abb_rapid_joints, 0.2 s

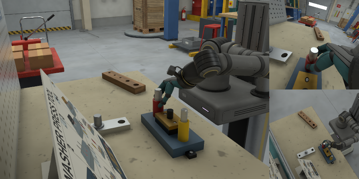R joints -105 91 -101 105 45 82 113, 409 170 81, 51 -12 -85, -23 -97 0, 30, tips 13 18 105, 20 60 105, 5 60 105. Torso joints 532. Base. Camera 754 853 442, -33 -86 -38, -93 37 -3
MoveAbsJ [-105.5,91.1,-100.9,105.1,44.9,82.4,112.9], vmax, fine, tool0;
g_MoveTo 29.9;
Set_thumb [12.8,17.9,104.6];
Set_index [20.1,60.4,105.1];
Set_middle [5.5,60.5,104.9];
Set_torso [532.4];
Set_base [0.0,0.0,0.0];

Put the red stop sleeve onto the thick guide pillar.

MoveAbsJ [-105.7,91.2,-100.7,105.3,45.1,82.3,113.0], vmax, fine, tool0;
g_MoveTo 15.1;
Set_thumb [13.3,25.9,103.2];
Set_index [19.6,56.4,104.6];
Set_middle [5.5,57.0,103.9];
Set_base [0.1,0.0,0.0];
